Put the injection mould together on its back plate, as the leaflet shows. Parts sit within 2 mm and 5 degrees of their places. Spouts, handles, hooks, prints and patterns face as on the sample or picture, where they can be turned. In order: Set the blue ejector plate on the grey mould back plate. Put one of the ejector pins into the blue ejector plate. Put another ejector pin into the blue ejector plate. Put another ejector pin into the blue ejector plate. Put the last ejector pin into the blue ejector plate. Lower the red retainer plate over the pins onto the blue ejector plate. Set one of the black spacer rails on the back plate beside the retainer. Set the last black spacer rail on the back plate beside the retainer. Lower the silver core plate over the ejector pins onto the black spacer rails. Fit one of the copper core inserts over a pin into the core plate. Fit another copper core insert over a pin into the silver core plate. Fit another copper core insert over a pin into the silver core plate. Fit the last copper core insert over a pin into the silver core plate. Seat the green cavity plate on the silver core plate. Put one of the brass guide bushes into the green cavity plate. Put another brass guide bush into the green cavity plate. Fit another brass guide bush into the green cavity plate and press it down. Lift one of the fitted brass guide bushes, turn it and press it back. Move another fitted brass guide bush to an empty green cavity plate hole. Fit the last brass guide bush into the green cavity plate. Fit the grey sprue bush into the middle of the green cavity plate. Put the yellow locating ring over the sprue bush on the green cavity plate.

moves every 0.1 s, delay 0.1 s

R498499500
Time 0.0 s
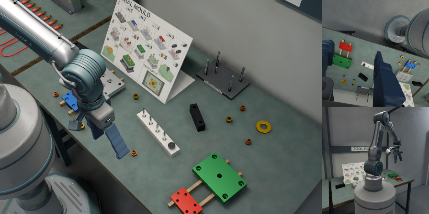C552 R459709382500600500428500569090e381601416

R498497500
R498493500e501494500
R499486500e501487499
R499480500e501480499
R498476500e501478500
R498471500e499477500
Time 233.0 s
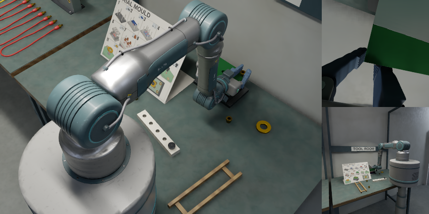C552 R583762501564519575424499565022e528657439

R499499499
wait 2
R499498499500496500500
R498498499500491500500
R498498499500485500500
R500499499500504500500
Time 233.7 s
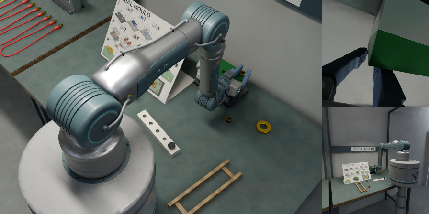C552 R582762501556519581418499557022e532657435

hold
hold
hold
hold
hold
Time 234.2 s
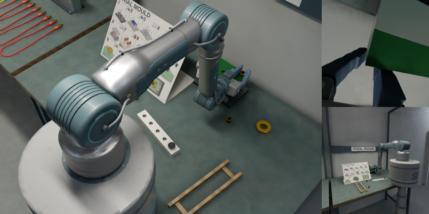C552 R582762501562519576423499564022e528657438

R499499499
R499500499
hold
hold
hold
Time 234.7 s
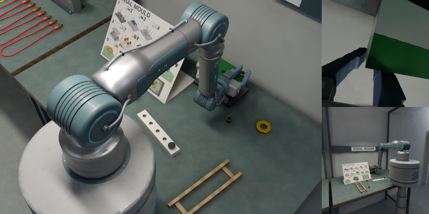C552 R582763501562519576423499564022e528657438

R499498499500496500500
R498498499500491500500
R498497499500486500500
R497496498500482500500
R500499499500505500500
hold
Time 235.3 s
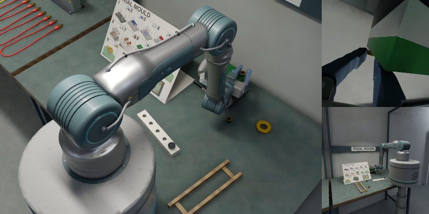C552 R582762501550519584414498552022e533657433

hold
hold
hold
hold
R499499499
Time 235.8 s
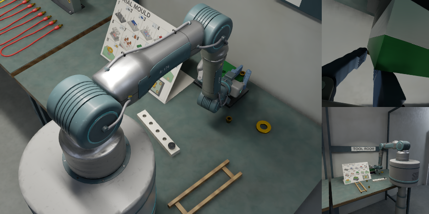C552 R582763501558519580419499559022e531657436

R499500499
hold
hold
hold
R499498499500497500500
R498497499500492500500
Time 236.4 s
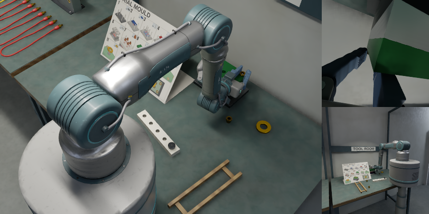C552 R582763501557519580419499559022e531658436

R498496499500486500500
R497495498500482500500
R497496498500481500500
R500500500500506500500
R501501500
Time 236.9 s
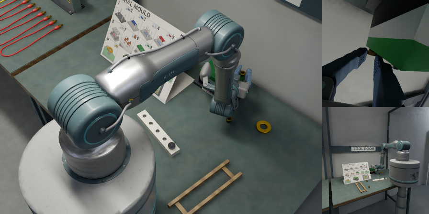C552 R581762501540519589409498542022e537657429

hold
hold
hold
R500499499
hold
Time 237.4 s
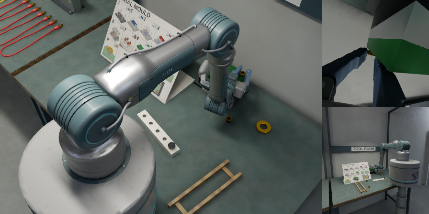C552 R581763501548519585413499549022e535657432

R499500499
R499500499
hold
hold
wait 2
R499498499500496500500
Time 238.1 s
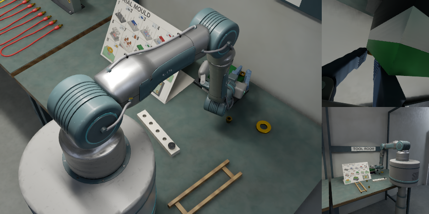C552 R581763501548519586413499549022e535658432

R498497499500492500500
R498495499500486500500
R497495499500483500500
R499499499500502500500
hold
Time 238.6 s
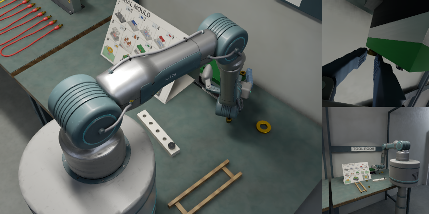C552 R581762501535519592407498536022e539658427

hold
hold
hold
hold
R499500500
hold
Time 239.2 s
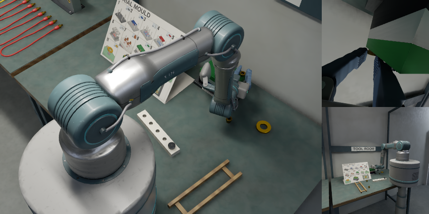C552 R581763501541519589409498542022e537658429

R499500499
hold
hold
R499498499500498500500
R498498499500495500500
R498496499500490500500
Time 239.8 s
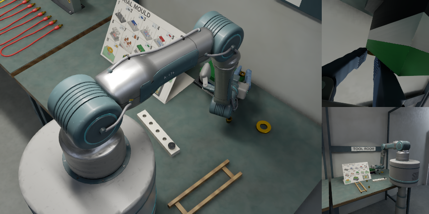C552 R581763501539520590409498540022e538658428

R497495499500486500500
R497495499500483500500
R496497499500482500500
R497498498500482500500
R497498498500482500500
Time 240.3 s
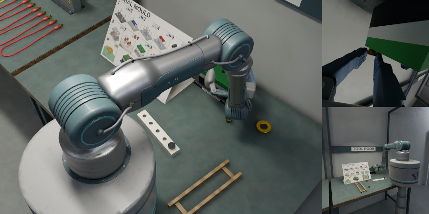C552 R580762501515519597401498515022e544660419

R497498498500482500500
R496499498500482499500
R497499497500482499500
R497499497500482500500
R497498497500482500500
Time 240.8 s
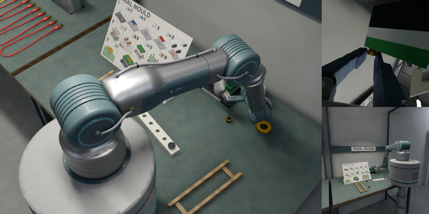C552 R578762500480519596402498480022e547669413

R497498497500483500500
R497499498501488499500
R498500498500492499500
R498501499
R498500500500499500500
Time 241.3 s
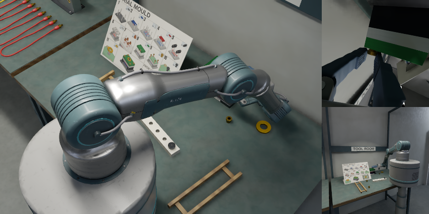C552 R578763499461519590408498461022e547680410

hold
hold
hold
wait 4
R498497500
R498496500
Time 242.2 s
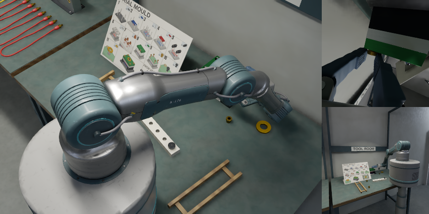C552 R578763499461519590408498461022e547680410

R498496500
R498496499
hold
hold
hold
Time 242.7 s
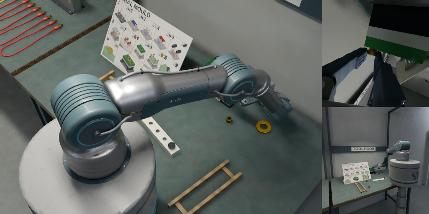C552 R578762499461519590408498461022e547679410

R498496500500498500500
R498494499500495500500
R498491498500492500500
R498490498500491500500
R498492499501493500500
R497497499501496500500
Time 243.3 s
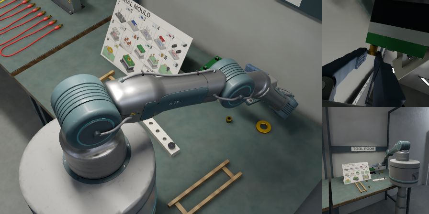C552 R578759498451519585413498451022e545685409

R497502499
R498503499
R497505499500500499500
R498504499
R498503499
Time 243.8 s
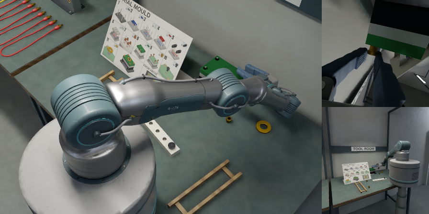C552 R578761498449519584414498449022e543692408

R498502499500500500500
hold
hold
hold
hold
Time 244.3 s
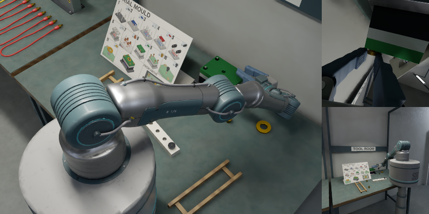C552 R578763498449519584414498449022e542696407

R497498499
hold
R497499499500500500510
R497498499500500500506
hold
hold
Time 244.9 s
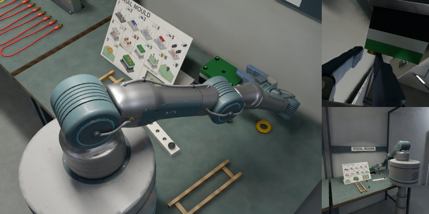C552 R578763498449519584414498449028e542697407

hold
hold
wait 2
R497496499
R497493499
R498487500
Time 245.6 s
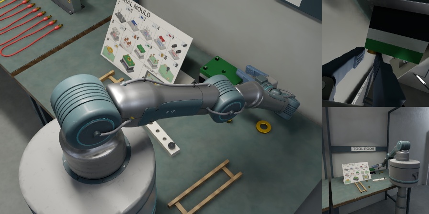C552 R578762498449519584414498449028e543694407

R498483499
R497482499
R497483499
R498485499499501500500
R498487498498504500506
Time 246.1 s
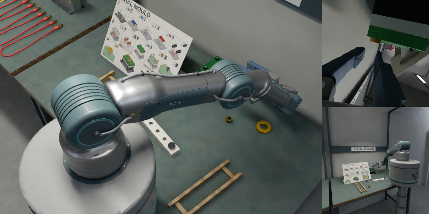C552 R578755498450519584414498449028e547680410

R497492495497508499500
R497496492496511498500
R497500490494514495500
R498503489493515492500
R497504489491513489500
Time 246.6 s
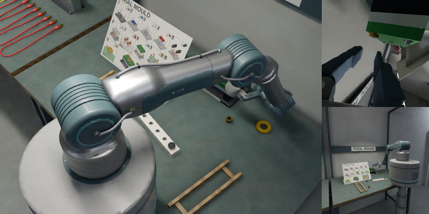C552 R577754494470528591405501468034e550657411

R497505488489511487500
R498504489488508486500
R497504488487507486500
R498503489487505485500
R498502490486503485500
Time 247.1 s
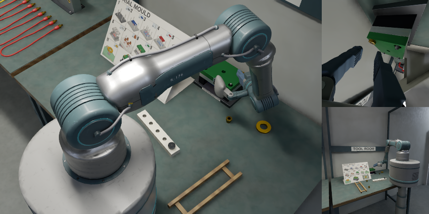C552 R577757488495552585404522481034e547638413

R500501490486502485500
R501500491486501485500
R501500491486500486500
R501500492485499486500
R501500492485498486500
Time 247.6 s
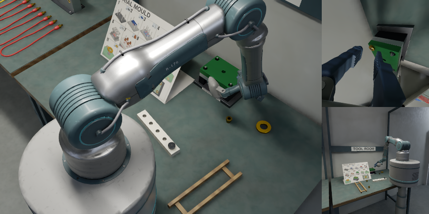C552 R578758484509568572411538475034e541626417

R502500492484497487500
R501500492484497488500
R501501491484497489500
R499502490483496490500
R498503489482495491500
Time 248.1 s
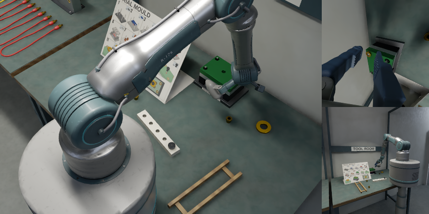C552 R579759480521582552422547458034e534619422

R495505488482494492500
R494506487482494493500
R492507485481494496500
R491507483481493498500
R490507481481493500500
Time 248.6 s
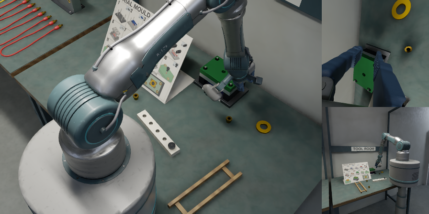C552 R577763472525594525434535434034e529617427

R488508479481493501500
R487508479481493504500
R486507479482493507500
R487506479484493509500
R487506478485493511500
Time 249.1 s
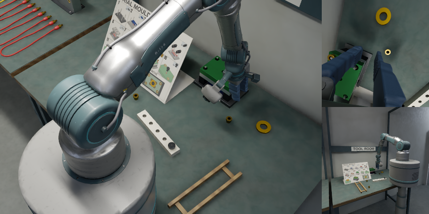C552 R571767463516599500441509420034e527619430

R488505478487493514500
R488505480489494515500
R489506484493495514500
R490510487495496512500
R494515492497498508500
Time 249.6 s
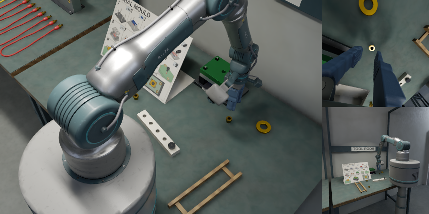C552 R566770454494598483450483415034e531627430

R496520495498499504500
R498522497
R499519499
R500514499501500500500
R500508500
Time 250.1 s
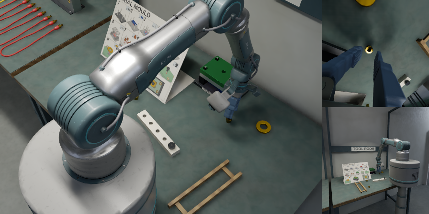C552 R565780453490598482452479415034e534636431

hold
hold
hold
R499501499
R500504498
R500508498
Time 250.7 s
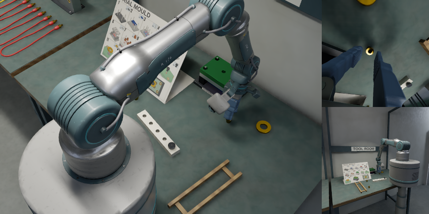C552 R565782453490598482452479415034e534638430

R500510498
R500511499
R500511499
R499509499
R499505500
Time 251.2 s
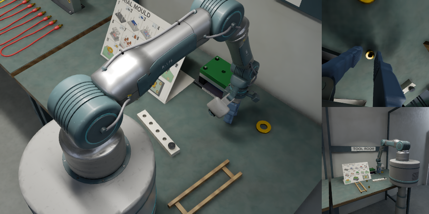C552 R566788452490598482452479415034e535643431

hold
R499500500
R499499499499499500466
hold
R499499499500500500500
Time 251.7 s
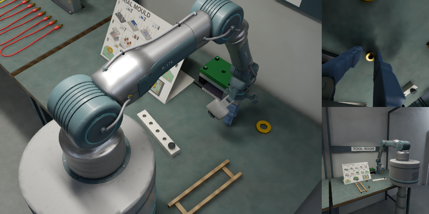C552 R566789452490598481453479415031e535644431

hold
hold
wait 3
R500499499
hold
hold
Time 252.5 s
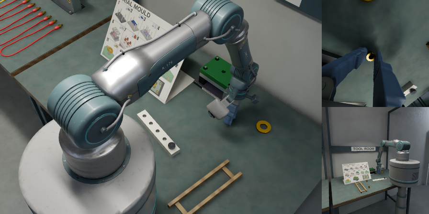C552 R566789452490598482452479415023e535644431

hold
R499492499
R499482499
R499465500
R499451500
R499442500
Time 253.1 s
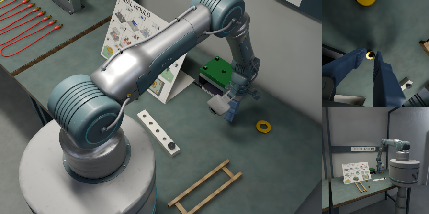C552 R566777452490598482452480415022e533633430

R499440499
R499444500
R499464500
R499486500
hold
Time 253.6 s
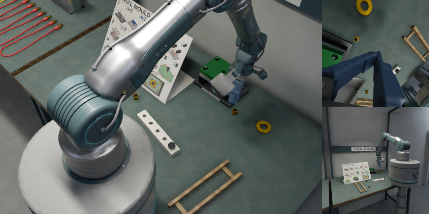C552 R566756452490598482452479415000e529616426

R499499500500500500529
R499500500501501501500
R500503501502503502500
R502511504503506505500
R504518508505508508500
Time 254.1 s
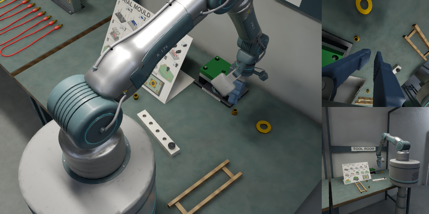C552 R566758453486598484449479416029e531619426

R505522510507511510500
R505524510508512511500
R505524511509512511500
R506525511509512510500
R506524511509513509500
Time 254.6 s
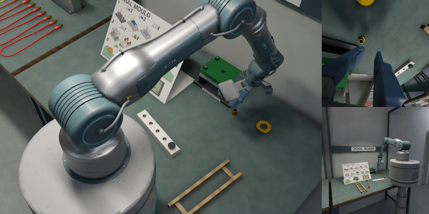C552 R570772460465594503436479426029e541637422

R505524511510513509500
R505521510509511508500
R505518509508510507500
R503512507506507505500
R501508504505505503500
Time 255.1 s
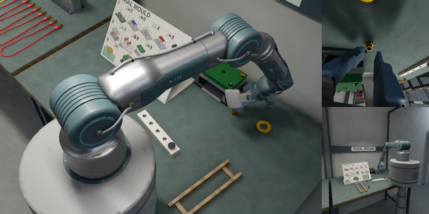C552 R572782464456587521427479435029e546654417

hold
R499500500
hold
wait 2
R498501500
R498503500
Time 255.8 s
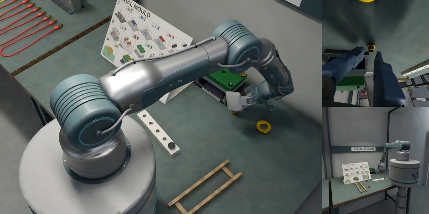C552 R572783464456587523426479436029e546656416

R498507500
R498509499
R498511499
R498510500
R499507500
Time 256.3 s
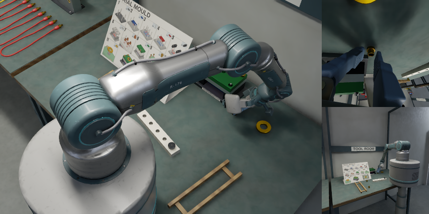C552 R572788464456587523426479435029e546661416

R498505500
hold
R499499500
hold
R499499499500500500471
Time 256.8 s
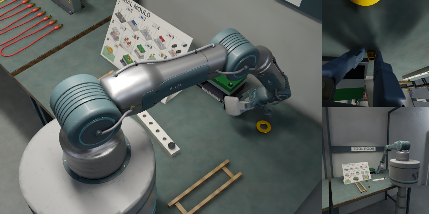C552 R572789465456587523426479435029e546662416

hold
hold
hold
R498498500
hold
hold
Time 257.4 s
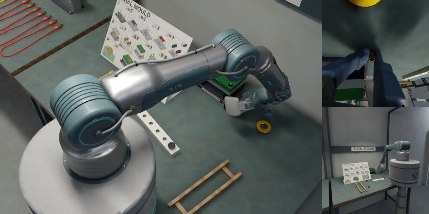C552 R572789464455587523426479436016e546662416

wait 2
R499496500
R499494500
R499491499
R498489498499500499500
R498488495496499497500
R497490493493498495500
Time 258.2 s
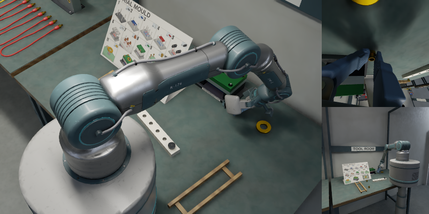C552 R572786464456587522426479436016e546657417

R496493489489497492500
R496496485487496490500
R496496483485495488500
R497496483484495488500
R497496483484494487500
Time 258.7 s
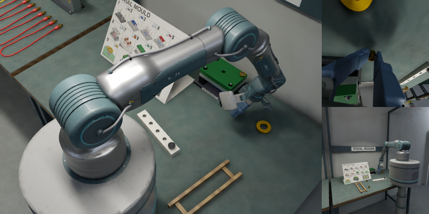C552 R571784457472596499427478435016e542646423

R496497482484494487500
R497496482484495487500
R497496482484495487500
R497496482484495487500
R496496482484495487500
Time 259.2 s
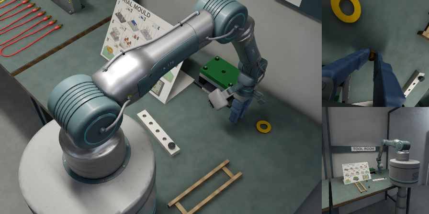C552 R570783449493596475428477435016e534641431

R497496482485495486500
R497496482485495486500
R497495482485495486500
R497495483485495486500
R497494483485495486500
